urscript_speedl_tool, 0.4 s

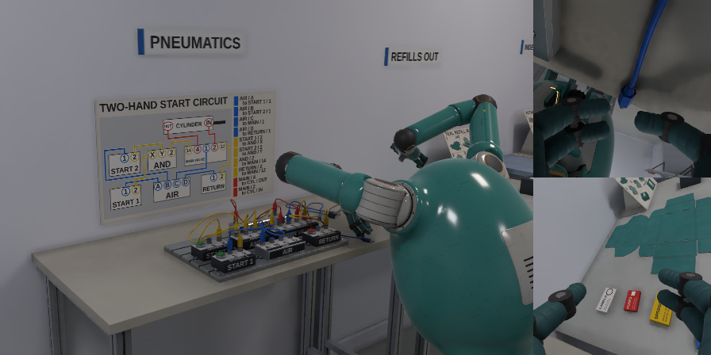R 531 413 2061, 30 42 86, 81 36 -47, 70, tips 0 -44 144, 12 43 146, -12 43 145. L 342 615 1772, 49 76 -42, 45 19 87, 21, tips 0 20 130, 12 -19 131, -12 -18 130. Base. Camera 1489, 0 24 97, 100 -2 0

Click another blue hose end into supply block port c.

speedl(in_tool([0.000, 0.000, 0.000, 0.00, 0.00, 0.00]), a=5) # right
rq_move(114) # right
set_thumb([0.000, 0.000, 0.000]) # right
set_index([0.000, 0.000, 0.000]) # right
set_middle([0.000, 0.000, 0.000]) # right
speedl(in_tool([0.022, 0.007, 0.031, 0.01, 0.00, 0.02]), a=5) # left
rq_move(212) # left
set_thumb([0.000, 0.000, 0.000]) # left
set_index([0.000, 0.000, 0.000]) # left
set_middle([0.000, 0.000, 0.000]) # left
set_base([0.000, 0.000, 0.000])
